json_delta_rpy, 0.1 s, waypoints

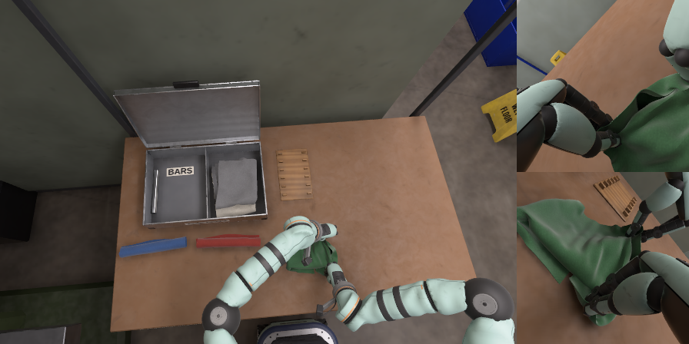R 449 -61 875, 0 0 -100, 100 -5 0, 0, tips 15 33 106, 20 41 105, 7 40 106. L 568 -59 908, 1 -5 -100, -21 98 -5, 0, tips 13 -31 105, 18 -42 105, 4 -38 106. Base. Camera 447 172 1891, 34 -3 -94, -9 -100 0

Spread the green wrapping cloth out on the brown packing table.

{"right": {"position": {"x": 0.9, "y": -1.4, "z": 9.0}, "rotation": {"roll": -0.1, "pitch": -0.4, "yaw": -2.3}, "thumb": {"thumb_x": 0.1, "thumb_y": 26.2, "thumb_z": -9.9}, "index": {"index_x": -4.0, "index_y": -12.7, "index_z": -6.0}, "middle": {"middle_x": -2.4, "middle_y": -8.5, "middle_z": -4.7}}, "left": {"position": {"x": -0.8, "y": 0.1, "z": -0.4}, "rotation": {"roll": 0.4, "pitch": -0.1, "yaw": 0.0}, "thumb": {"thumb_x": 4.9, "thumb_y": -34.8, "thumb_z": -19.1}, "index": {"index_x": -3.2, "index_y": 21.9, "index_z": -12.1}, "middle": {"middle_x": 0.7, "middle_y": 11.9, "middle_z": -7.3}}, "base": {"forward": -0.1, "left": -0.1, "turn_left": 0.0}}
